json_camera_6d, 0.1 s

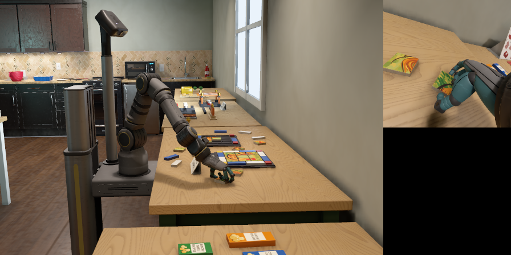R 119 200 1458, 25 85 45, 76 11 -64, 33, tips 13 8 92, 13 71 93, 5 37 62. Base. Camera 476, -1 -98 -19
{"arm": {"position": [0.119, 0.200, 1.458], "rotation": [0.599, -0.508, 0.619, 0.759, 0.114, -0.641], "gripper": 0.033, "thumb": [0.013, 0.008, 0.092], "index": [0.013, 0.071, 0.093], "middle": [0.005, 0.037, 0.062]}, "base": [0.000, 0.000, 0.000]}

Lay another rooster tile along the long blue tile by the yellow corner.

{"arm": {"position": [0.119, 0.200, 1.459], "rotation": [0.599, -0.508, 0.619, 0.759, 0.113, -0.641], "gripper": 0.032, "thumb": [0.013, 0.009, 0.091], "index": [0.013, 0.070, 0.092], "middle": [0.005, 0.037, 0.061]}, "base": [0.000, 0.000, 0.000]}
